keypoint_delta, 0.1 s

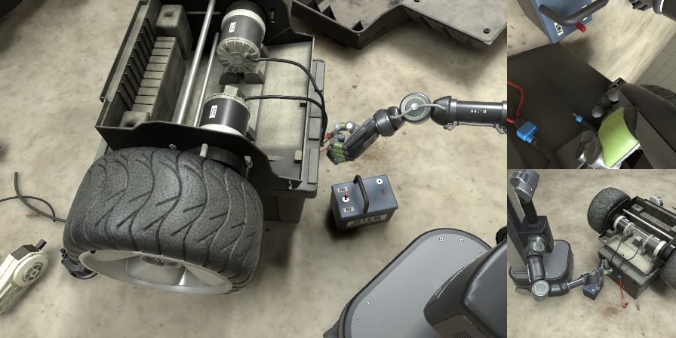R 101 849 525, -84 29 47, -35 38 -86, 15, tips 18 29 98, 20 71 98, 6 50 71, -12 46 64, -26 44 58. Camera 1119, -9 88 47, 99 10 0

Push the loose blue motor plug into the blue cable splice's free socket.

R502469527496518485498511481t500499500i500500500m500500500r500500500l500500500
